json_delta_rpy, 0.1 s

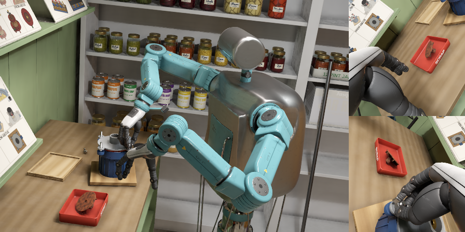R 441 -129 1028, 0 0 -100, 90 44 0, 9, tips 15 35 125, 24 60 126, 6 58 125. L 513 271 1092, 0 -1 -100, -71 71 0, 95, tips 15 9 124, 21 -98 126, 4 -103 126. Base. Camera 861 1459 1760, -33 -88 -35, -94 31 9

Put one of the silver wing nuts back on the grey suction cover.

{"right": {"rotation": {"roll": 0.0, "pitch": 0.0, "yaw": 0.3}, "grip": 0.11, "thumb": {"thumb_x": 0.0, "thumb_y": -1.7, "thumb_z": 0.1}, "index": {"index_x": 0.0, "index_y": 1.6, "index_z": 0.0}, "middle": {"middle_x": 0.0, "middle_y": 1.5, "middle_z": 0.0}}}
